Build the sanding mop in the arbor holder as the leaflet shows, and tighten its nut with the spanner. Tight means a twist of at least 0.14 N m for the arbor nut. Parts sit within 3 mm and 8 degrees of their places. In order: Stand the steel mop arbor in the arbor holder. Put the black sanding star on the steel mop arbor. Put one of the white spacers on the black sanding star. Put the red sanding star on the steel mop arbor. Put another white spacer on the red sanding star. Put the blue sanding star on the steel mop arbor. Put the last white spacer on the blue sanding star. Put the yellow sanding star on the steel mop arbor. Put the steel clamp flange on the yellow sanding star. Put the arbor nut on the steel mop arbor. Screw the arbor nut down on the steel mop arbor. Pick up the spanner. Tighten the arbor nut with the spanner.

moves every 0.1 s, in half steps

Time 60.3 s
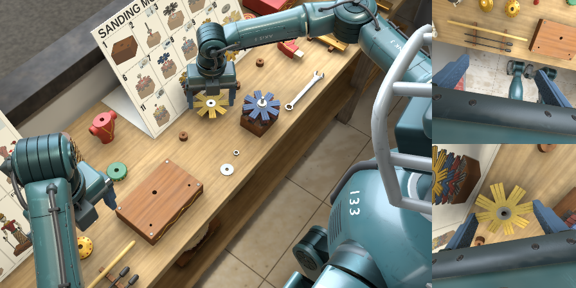C556 R508727435500600500600500510091e582662439 L457677325500600500563500577110e477649258

R504410501
R527408496500498500500
R552422487500496500500e548450519
R579454481500494500500
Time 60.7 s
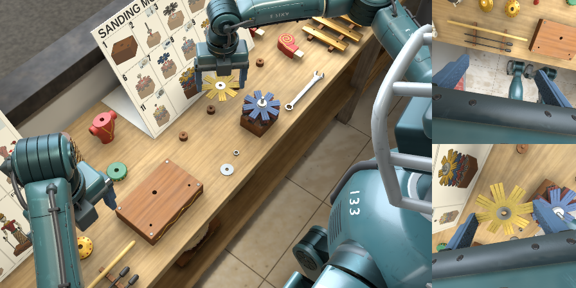C556 R516709433499600501599501512090e588652441 L457677325500600500563500577110e477649258

R596482475498492498500
R598498475498490498500
R590502476498490498500
R563508482
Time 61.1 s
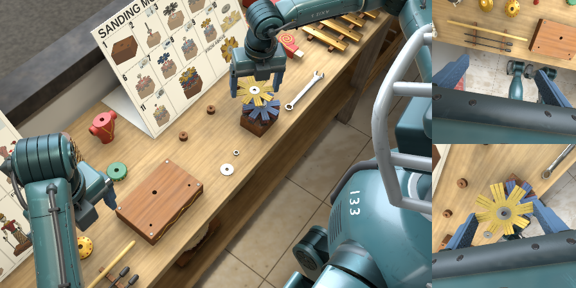C556 R536708428499600500598501519090e606650447 L457677325500600500563500577110e477649258

R538514491
R519514497500498498500
R506508497500498500500
R502502498
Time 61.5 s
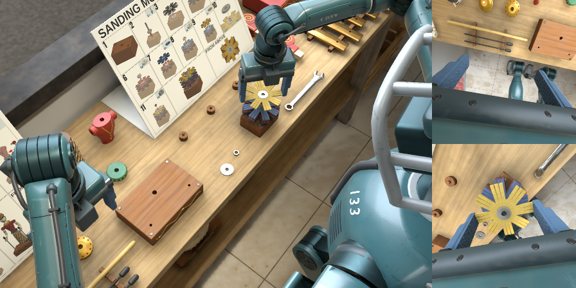C556 R539711427500600500598500520090e610651447 L457677325500600500563500577110e477649258

hold
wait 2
R500502500
R500508498
R500512498
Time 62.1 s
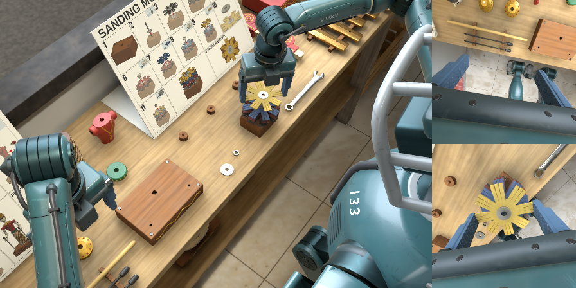C556 R539711426500600500598500519090e610652448 L457677325500600500563500577110e477649258

R498512500
R498510500
R500510500
R500512500
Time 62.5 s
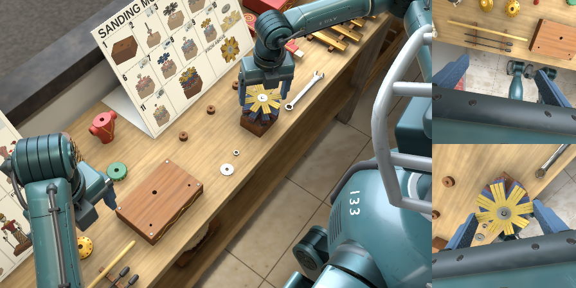C556 R539713426500600500598500519090e610653448 L457677325500600500563500577110e477649258

R500512500
R500512500
R500512500
R500508500
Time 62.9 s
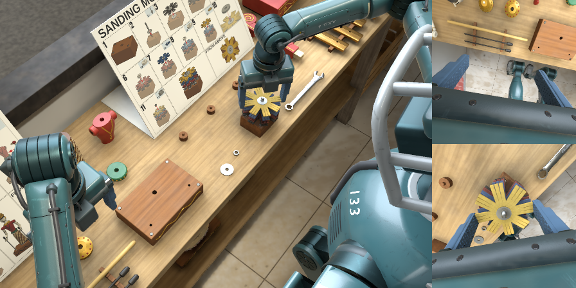C556 R539716426500600500598500519090e610654448 L457677325500600500563500577110e477649258

R500506500
hold
hold
R500502500
R500498500
R502496500
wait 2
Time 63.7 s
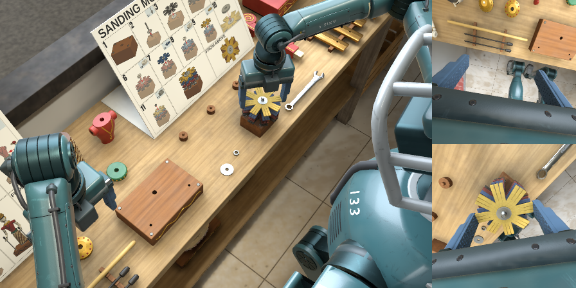C556 R539716426500600500598500519090e610654448 L457677325500600500563500577110e477649258

R500498502
R500500502
R500502500
R500506500
R500506500
R500506500
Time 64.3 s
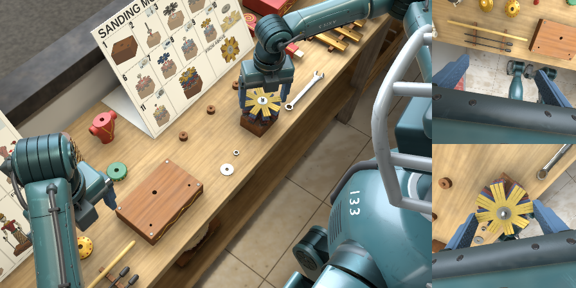C556 R539716427500600500598500519090e610654448 L457677325500600500563500577110e477649258

hold
hold
R500500500500500500514
R500500500500500500509
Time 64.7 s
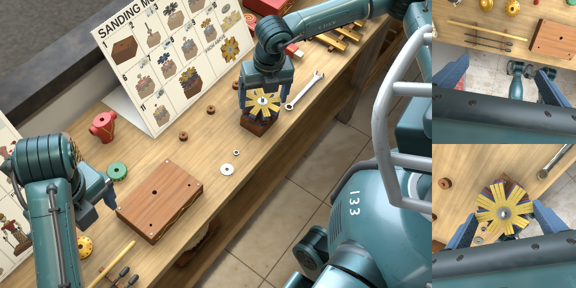C556 R539717427500600500598500519090e610654448 L457677325500600500563500577110e477649258

hold
hold
R500498500
R500482498
R497464494500500500460
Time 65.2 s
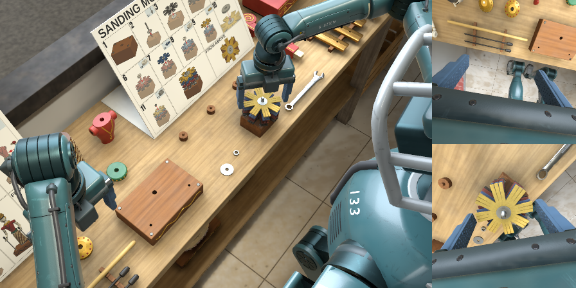C556 R539716427500600500598500519099e610654448 L457677325500600500563500577110e477649258

R480458467500502500460e471472490
R462468436500504500460
R449488416500506500461
R446512410500506500500
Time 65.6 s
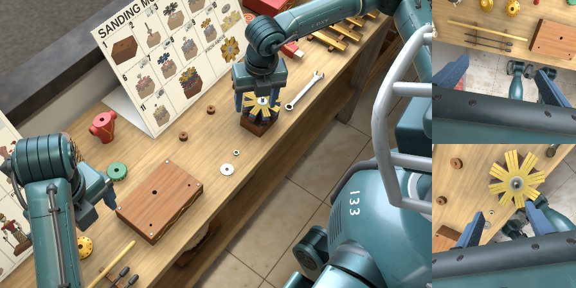C556 R532709415500600500599500517064e600649445 L457677325500600500563500577110e477649258

R449538412500506500500
R455558419500506500500
R461572428498506500500e430526468
R466572441498506502500
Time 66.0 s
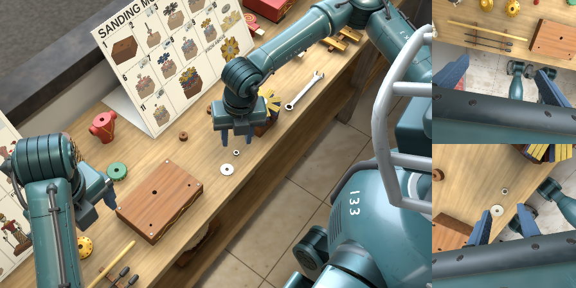C556 R522720398501600500599499512043e582653438 L457677325500600500563500577110e477649258

R475556458500504502500
R486538472
R492518485
R497508495
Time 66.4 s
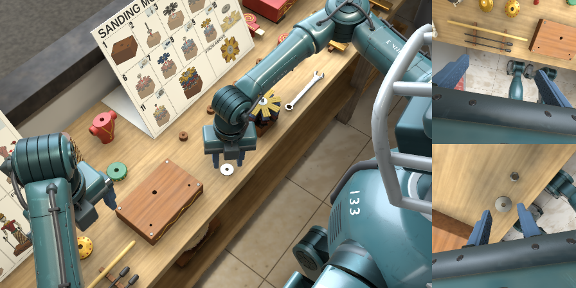C556 R518729391500600500599500510043e576657434 L457677325500600500563500577110e477649258

R498502500
hold
hold
R502514500
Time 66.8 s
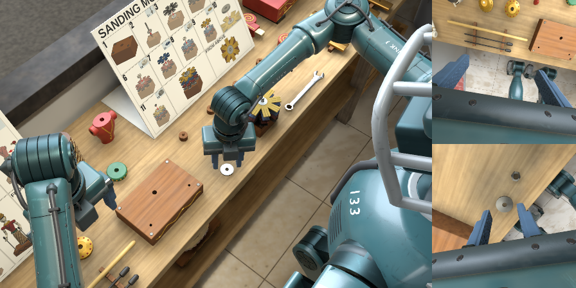C556 R517730391500600500599500510043e575658434 L457677325500600500563500577110e477649258

R502528502
R502532502500502500500
R500526502500502500482
R500516500
